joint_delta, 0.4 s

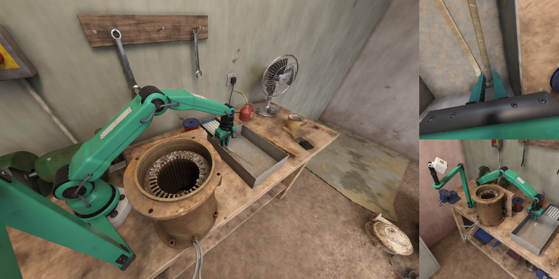R joints 19 53 65 62 -90, 568 -198 48, 0 0 -100, -94 34 0, 18. Camera 48 -471 594, 61 44 -66, 59 -81 0

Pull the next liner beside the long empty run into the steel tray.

R496516504480504498
